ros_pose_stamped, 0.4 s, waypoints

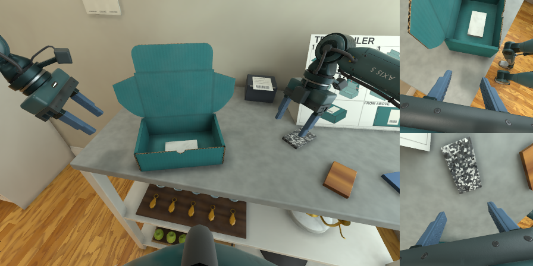R 519 -273 78, -9 18 -98, -90 -43 0, 80. L 461 269 135, 14 -48 -86, -99 -10 -10, 56. Base. Head 0 42. Camera 113 0 405, 74 0 -67, 0 -100 0
right_pose: {position: {x: 0.5188, y: -0.2732, z: 0.0778}, orientation: {x: -0.840, y: 0.533, z: 0.085, w: 0.051}}
right_gripper: {position: 0.0803}
left_pose: {position: {x: 0.4607, y: 0.2686, z: 0.1355}, orientation: {x: 0.708, y: -0.657, z: 0.222, w: 0.135}}
left_gripper: {position: 0.0558}
base: {forward: 0.0000, left: 0.0000, turn_left: 0.000}
head: {pan: -0.002, tilt: 0.733}

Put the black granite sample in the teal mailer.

right_pose: {position: {x: 0.5372, y: -0.3441, z: 0.0744}, orientation: {x: -0.858, y: 0.503, z: 0.087, w: 0.048}}
left_pose: {position: {x: 0.4608, y: 0.2687, z: 0.1354}, orientation: {x: 0.708, y: -0.657, z: 0.222, w: 0.135}}
base: {forward: -0.0001, left: 0.0000, turn_left: 0.000}
head: {pan: -0.004, tilt: 0.732}
